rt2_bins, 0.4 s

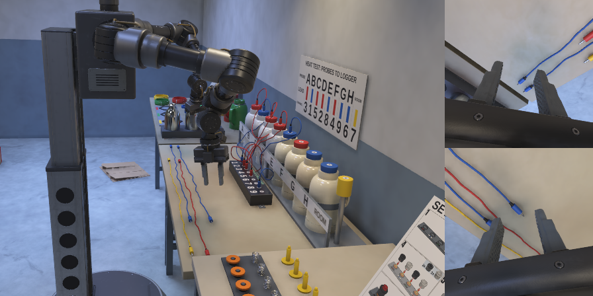R 389 -242 890, 10 -12 -99, 89 -43 15, 42. L 424 379 930, 8 27 -96, -89 -41 -19, 42. Base. Camera 118 -1598 1460, 20 93 -31, 98 -20 5

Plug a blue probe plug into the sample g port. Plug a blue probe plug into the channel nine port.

0 119 116 103 85 157 148 157 100 180 90 162 156 106 157 128 128 128
